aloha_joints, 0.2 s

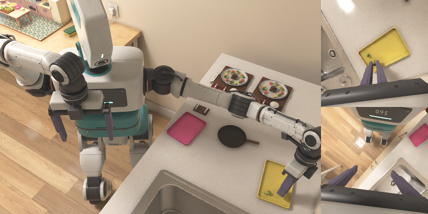R joints 151 3 -114 69 -28 99 -122, 373 4 277, 0 0 -100, 0 100 0, 128. L joints 73 69 -36 49 70 -110 15, 443 641 37, 13 -14 -98, -63 75 -19, 12. Torso joints 289. Base. Camera 929 210 991, -68 1 -73, 2 100 0
[1.274, 1.199, -0.631, 0.853, 1.221, -1.922, 0.257, 0.10, 2.636, 0.052, -1.995, 1.213, -0.483, 1.728, -2.133, 1.00, 0.289, 0.000, 0.000, 0.000]

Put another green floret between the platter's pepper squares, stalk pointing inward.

[1.175, 1.312, -0.588, 0.961, 1.318, -1.947, 0.223, 0.08, 2.636, 0.052, -1.995, 1.213, -0.484, 1.728, -2.134, 1.00, 0.289, 0.000, 0.000, 0.000]
